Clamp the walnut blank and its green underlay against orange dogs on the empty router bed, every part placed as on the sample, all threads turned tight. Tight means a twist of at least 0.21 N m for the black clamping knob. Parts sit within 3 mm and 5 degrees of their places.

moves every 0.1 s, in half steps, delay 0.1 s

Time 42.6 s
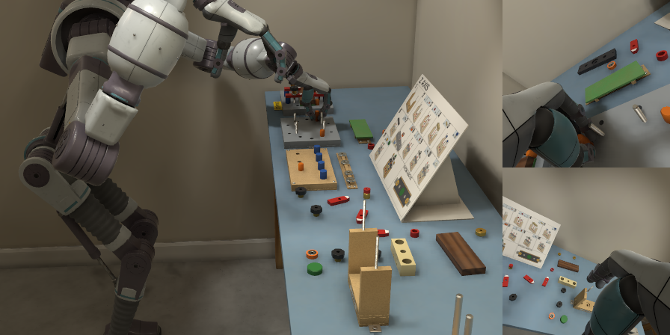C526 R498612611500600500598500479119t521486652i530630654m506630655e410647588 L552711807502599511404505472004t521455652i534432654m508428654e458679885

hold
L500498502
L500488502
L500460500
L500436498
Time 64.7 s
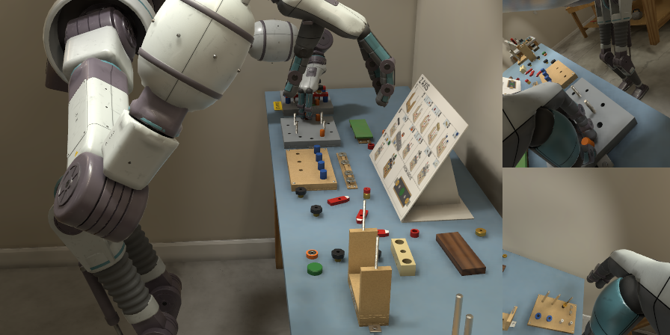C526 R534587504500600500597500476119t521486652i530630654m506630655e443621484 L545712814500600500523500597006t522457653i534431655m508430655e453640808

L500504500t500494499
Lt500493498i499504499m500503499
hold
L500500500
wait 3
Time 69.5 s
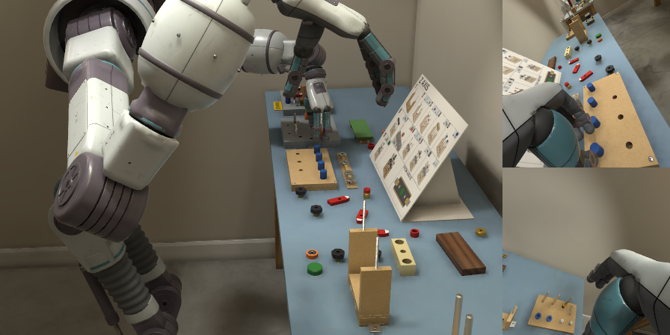C526 R534587504500600500597500476119t521486652i530630654m506630655e443621484 L548702742500600500471500596027t521466653i534419655m509418655e440647807

L500512500
L500526500
L498538500
L500538500
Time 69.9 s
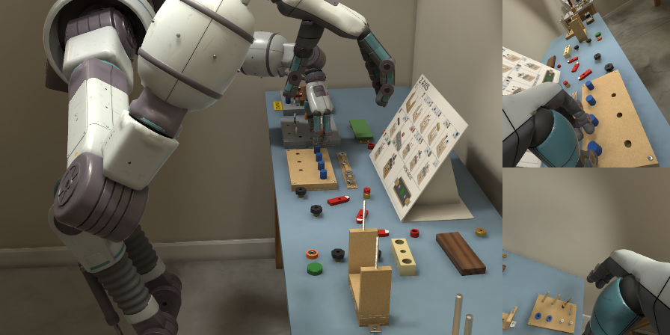C526 R534587504500600500597500476119t521486652i530630654m506630655e443621484 L548707742500600500471500596027t521466653i534419655m509418655e440649806

L500532500
L500520500
L500512500
L500506500
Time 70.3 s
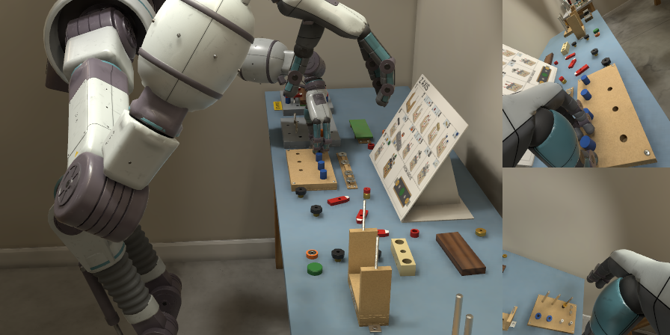C526 R534587504500600500597500476119t521486652i530630654m506630655e443621484 L548712742500600500471500596027t521466653i534419655m509418655e439651805

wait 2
Lt500498500i500502500m501502500
Lt500495500i500505500m501505500
Li500505500m500505500
Lt500496500i500506500m500505500
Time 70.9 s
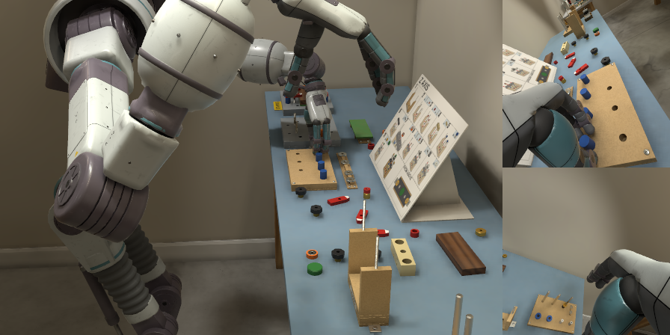C526 R534587504500600500597500476119t521486652i530630654m506630655e443621484 L548712742500600500471500596020t521463653i534422655m509422655e439651805

Lt500496500i500506500m500505500
Lt500496500i500506500m500505500
Lt500501500i500506500m500501500
Lt500498499i499502499m500502499
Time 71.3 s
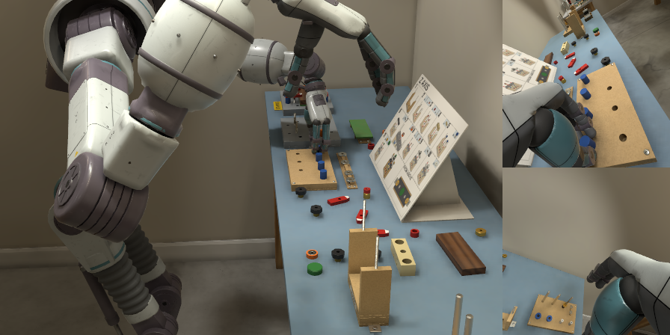C526 R534587504500600500597500476119t521486652i530630654m506630655e443621484 L548712742500600500471500596012t521460654i534428655m509426655e439651805

Lt501493498i499502498m500503498
Li499501499
Lt501494499
hold
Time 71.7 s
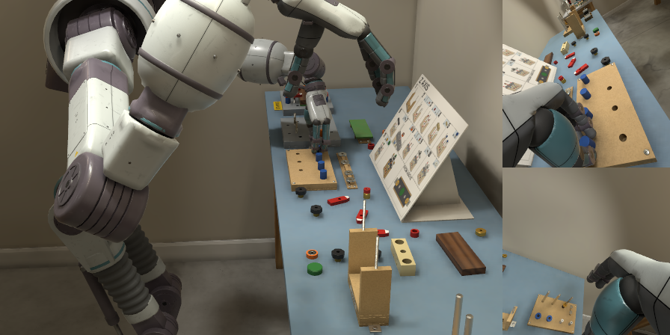C526 R534587504500600500597500476119t521486652i530630654m506630655e443621484 L548712742500600500471500596011t521459653i534428655m509427654e439651805

Li499503499
hold
hold
L500484500t500494498
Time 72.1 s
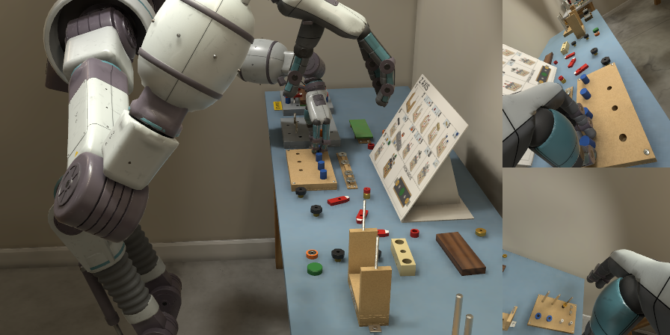C526 R534587504500600500597500476119t521486652i530630654m506630655e443621484 L548712742500600500471500596011t522459653i534428655m509427654e439651805

L502468502
L505456511500498500500
L510458523500496500500
L518462546500492500500
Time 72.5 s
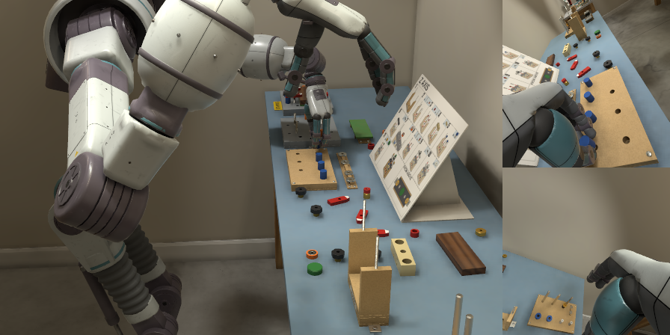C526 R534587504500600500597500476119t521486652i530630654m506630655e443621484 L548706743500600500470500596011t521459653i534428655m509426654e440648807

L526466567500488500500
L532472581500484500500e500468516
L536478588500484500500i500504499
L537486594500482500500
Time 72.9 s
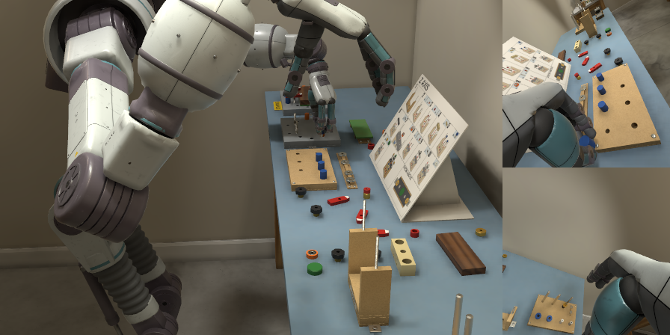C526 R534587504500600500597500476119t521486652i530630654m506630655e443621484 L554699757500600500462500592011t521459653i534428655m509426654e440642810

L537496592500482500500t500493499m499504499
L534504586502484500500t500493498
L531510575502486500500
L523514556502490500500t501493498
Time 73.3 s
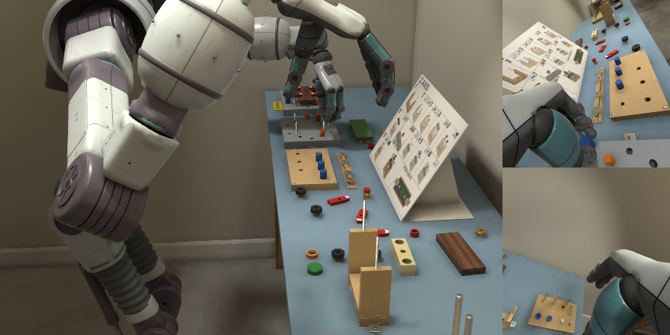C526 R534587504500600500597500476119t521486652i530630654m506630655e443621484 L561698775500600500451500587011t521458653i534429655m509427655e441641810

L516514538502494498500
L508510519502496498500
hold
L498500500500500500500
